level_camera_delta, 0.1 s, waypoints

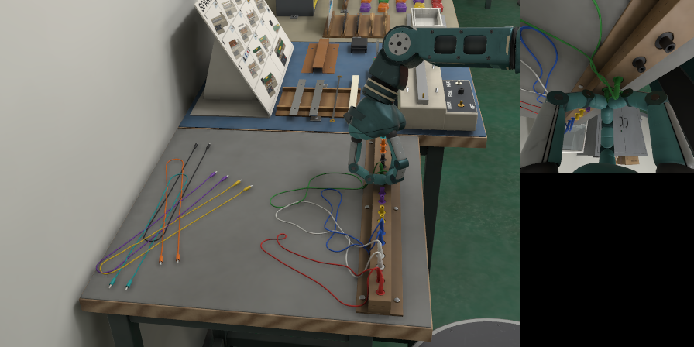R 193 642 943, 17 91 -37, 98 -20 -4, 2, tips 0 -9 135, 9 5 135, -8 4 136. Base. Camera 677, -3 54 84, 100 6 0

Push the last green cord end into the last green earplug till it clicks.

R500510503501499499498t500504498i494496496m505497495 B500500500
